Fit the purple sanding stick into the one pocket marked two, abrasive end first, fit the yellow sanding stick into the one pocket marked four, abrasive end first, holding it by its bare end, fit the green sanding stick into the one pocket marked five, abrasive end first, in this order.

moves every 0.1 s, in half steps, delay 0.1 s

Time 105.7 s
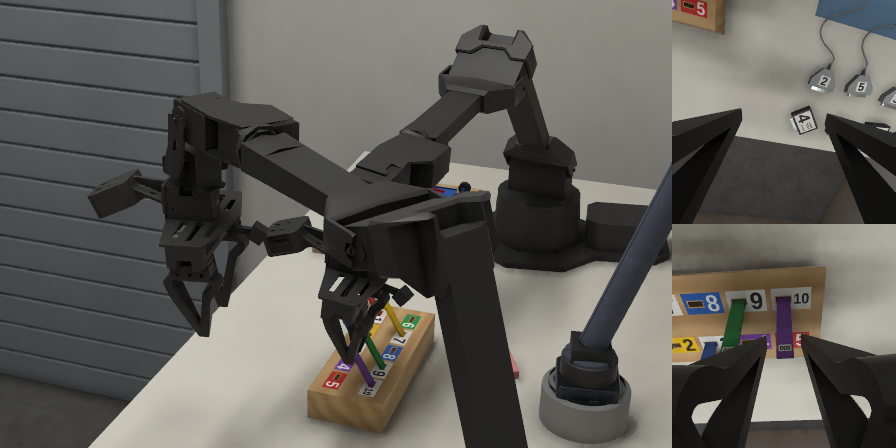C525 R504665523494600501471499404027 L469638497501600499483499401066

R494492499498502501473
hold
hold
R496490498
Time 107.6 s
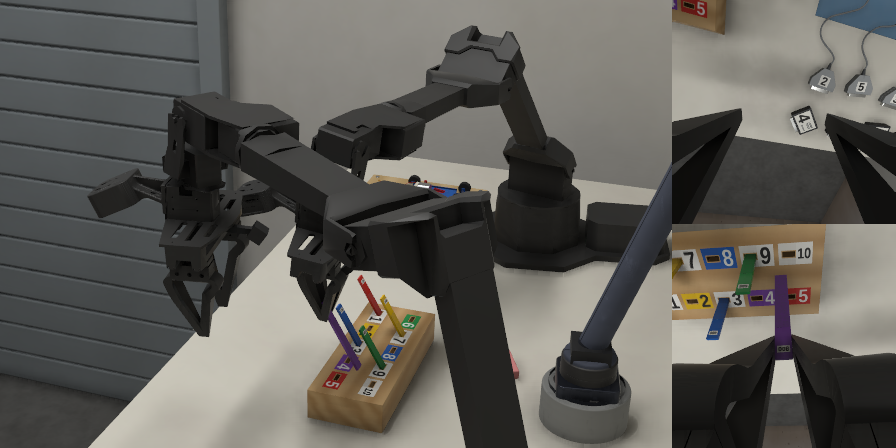C525 R496655529494600502472501404011 L469638497501600499483499401066

R523442595498496507500
R529450593499496506500
R523458582499496506500
R516460573
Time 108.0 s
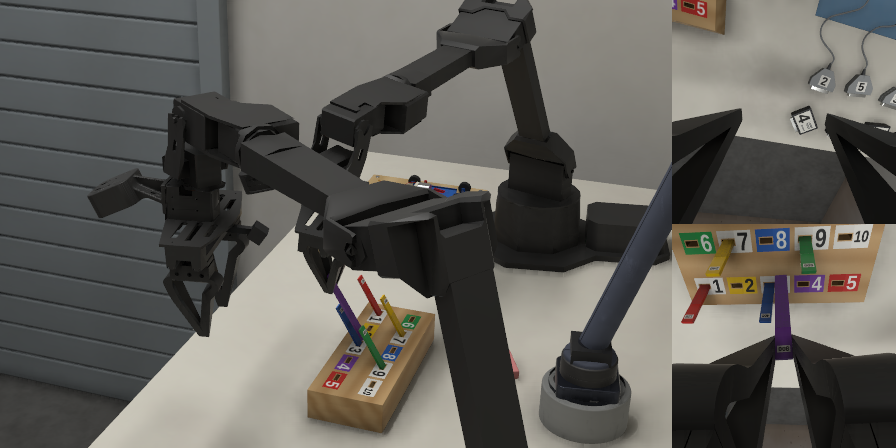C525 R499653543495600505474503404011 L469638497501600499483499401066

R506464558496498505500
R496466545
R491470529
R492472516493500508500
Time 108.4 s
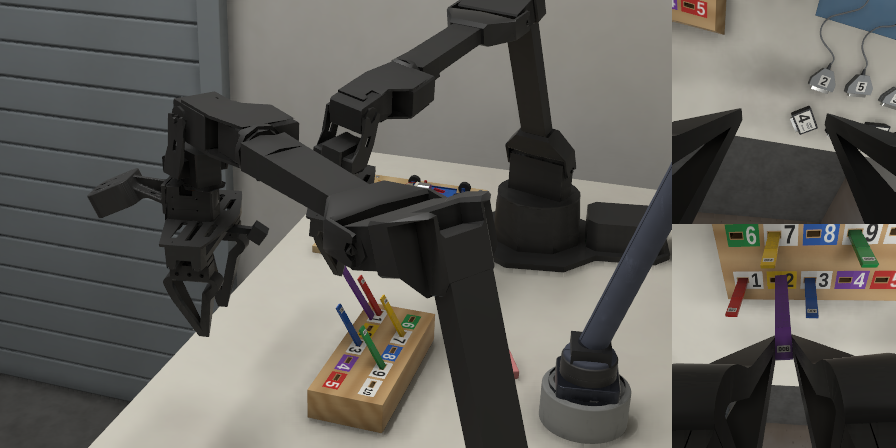C525 R501653553496600507475506403011 L469638497501600499483499401066

hold
hold
R497464502
hold
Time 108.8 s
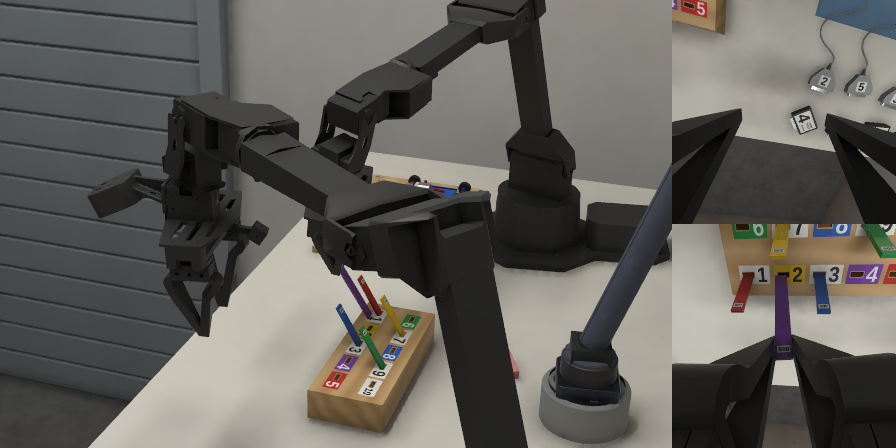C525 R500654555495600507475506403011 L469638497501600499483499401066

R497468502
R497488500496500505500
R499510498500500503500
R499514498
R500516497
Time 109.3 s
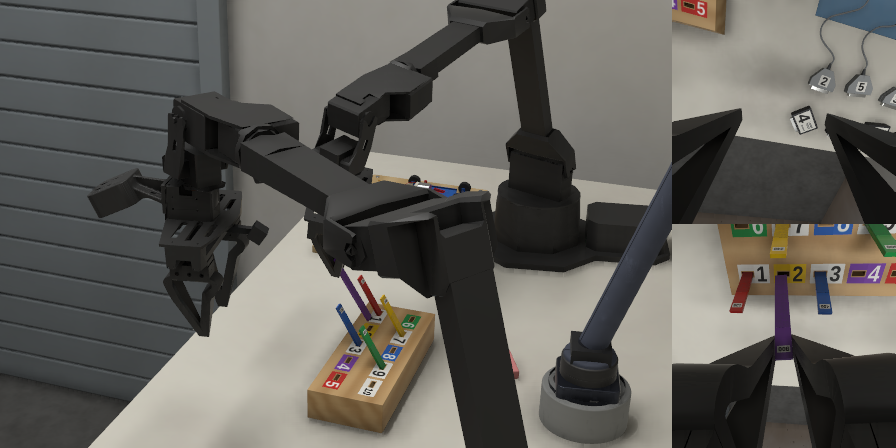C525 R500655555495600507475506403011 L469638497501600499483499401066

R502514499
R500510497
R497502492498500501500
R493494488497500502500
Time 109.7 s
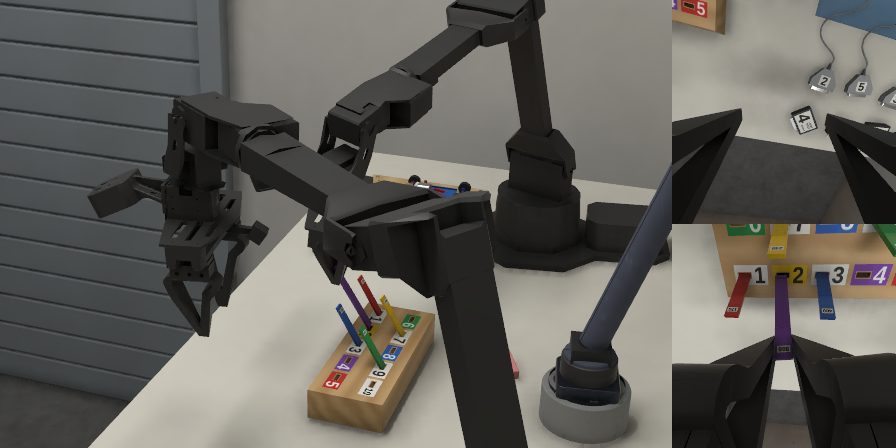C525 R500658555495600508475506403011 L469638497501600499483499401066

R492492486
R495494486
R501502492
R508508497498502501500
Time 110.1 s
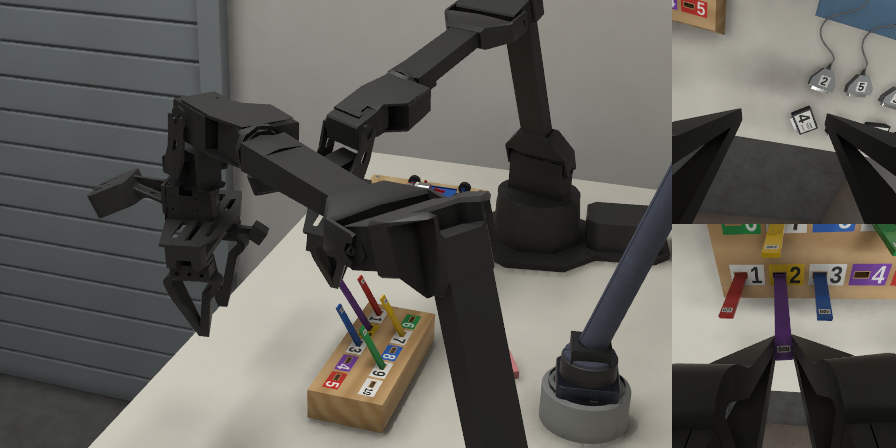C525 R500658554495600507475506403011 L469638497501600499483499401066

R509508498
R509504498500500500500
hold
hold
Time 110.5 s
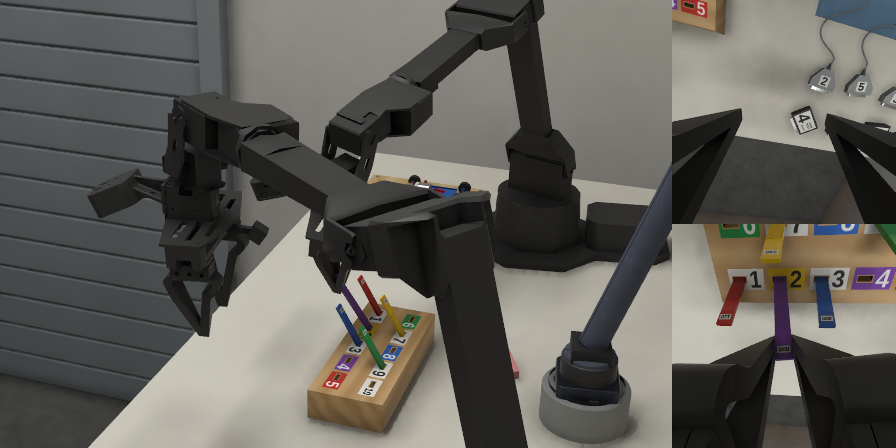C525 R501660554495600508474506404011 L469638497501600499483499401066

R504482505486508508500
R507472510476514515500
R513472508473516515500
R514472499
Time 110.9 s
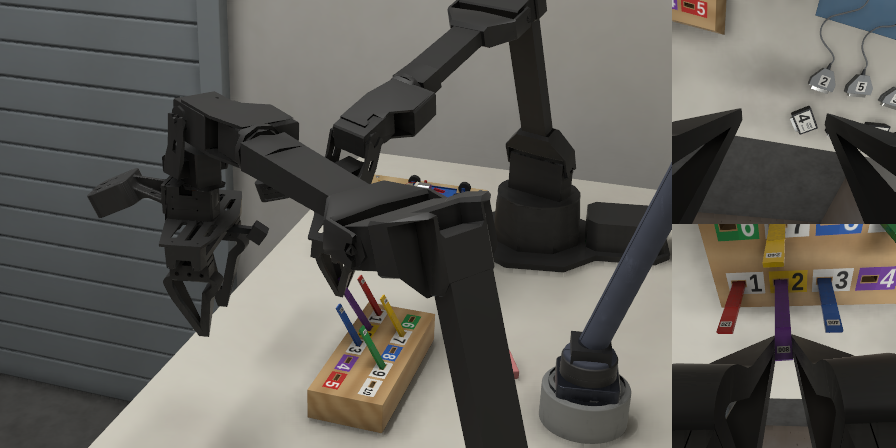C525 R502661556493600502469500405011 L469638497501600499483499401066

R514482495
R516492491490502507500
R517508493495500504500
R515520494500500500500
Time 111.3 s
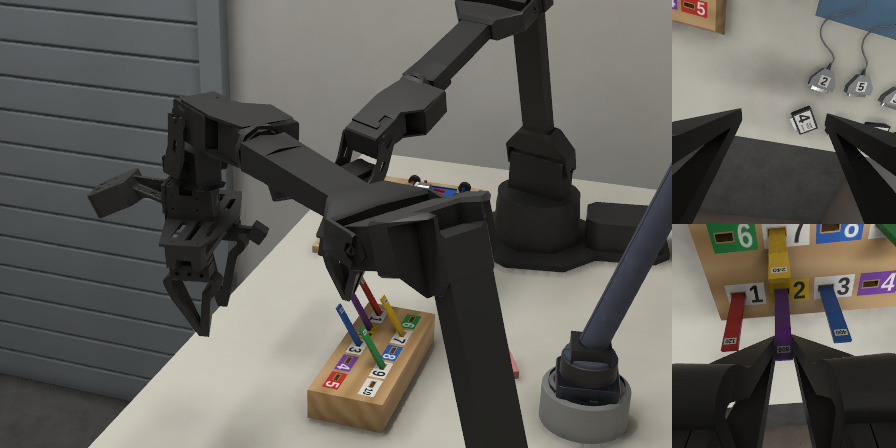C525 R504664556491600500467497406011 L469638497501600499483499401066

R511516494
R508512497
hold
R508508497
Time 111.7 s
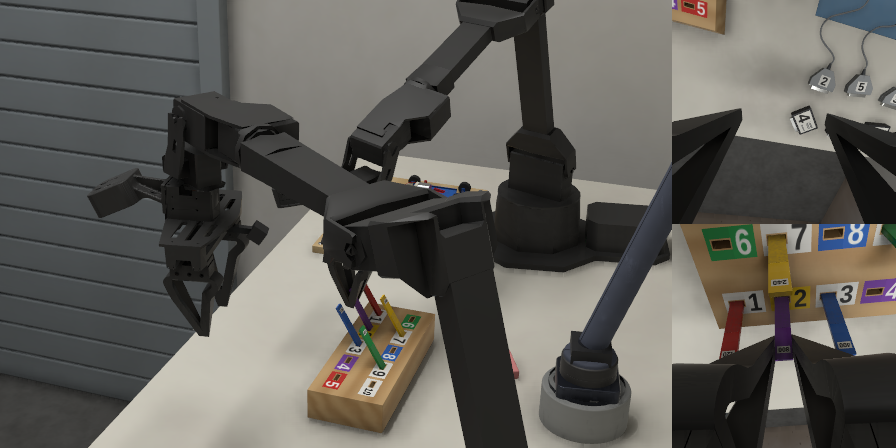C525 R505665555491600500467497406011 L469638497501600499483499401066

R508508497500500497516
hold
hold
hold
